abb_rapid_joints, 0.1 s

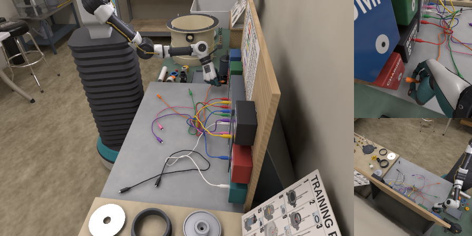R joints 35 0 54 -32 -70 125, 627 -327 827, 57 8 -82, -24 -93 -26, 2, tips 16 34 106, 20 57 108, 7 45 63, -10 43 55, -22 42 51. Torso joints 379. Base. Camera 306 -1494 1583, 4 77 -64, 99 -10 -5
MoveAbsJ [35.2,0.4,54.2,-31.9,-70.5,125.2], vmax, fine, tool0;
g_MoveTo 1.7;
Set_thumb [16.1,34.3,106.3];
Set_index [20.0,56.6,107.9];
Set_middle [6.6,45.3,62.5];
Set_ring [-10.0,43.1,55.3];
Set_little [-21.8,41.8,50.7];
Set_torso [379.4];
Set_base [0.0,0.0,0.0];

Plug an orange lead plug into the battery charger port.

MoveAbsJ [38.0,-0.4,48.9,-34.4,-71.7,131.1], vmax, fine, tool0;
g_MoveTo 0.0;
Set_thumb [18.6,44.2,101.2];
Set_index [20.7,46.8,102.2];
Set_middle [6.7,45.2,62.6];
Set_ring [-10.1,43.4,55.1];
Set_little [-21.3,41.8,50.6];
